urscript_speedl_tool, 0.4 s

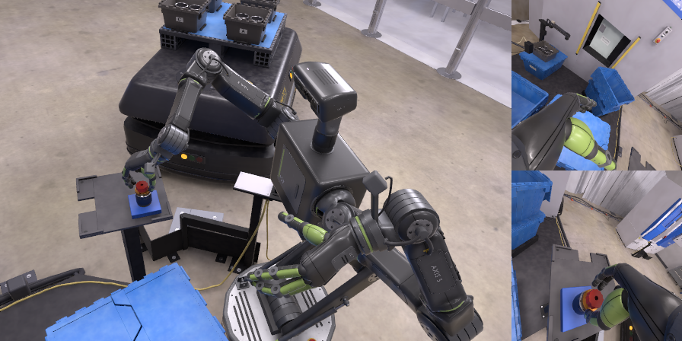R -263 818 802, 0 100 0, -97 0 25, 45, tips 15 17 124, 24 76 125, 7 77 126, -10 40 65, -21 39 59. L 76 500 371, -76 43 48, 40 -28 87, 96, tips 15 12 123, 21 -106 124, 4 -106 125, -13 -107 122, -28 -104 102. Base. Camera 1840, 7 67 74, 99 -10 0

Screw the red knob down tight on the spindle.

speedl(in_tool([-0.003, -0.007, -0.001, -0.02, 0.01, -1.99]), a=5) # right
rq_move(177) # right
set_thumb([0.000, 0.018, 0.000]) # right
set_index([0.000, -0.018, 0.000]) # right
set_middle([0.000, -0.019, 0.000]) # right
set_ring([0.000, 0.001, 0.004]) # right
set_little([0.000, 0.000, 0.000]) # right
speedl(in_tool([0.000, 0.002, 0.000, 0.00, 0.00, 0.00]), a=5) # left
rq_move(0) # left
set_thumb([0.000, 0.000, 0.000]) # left
set_index([0.000, 0.000, 0.000]) # left
set_middle([0.000, 0.000, 0.000]) # left
set_ring([0.000, 0.000, 0.000]) # left
set_little([0.000, 0.000, 0.000]) # left
set_base([0.000, 0.000, 0.000])
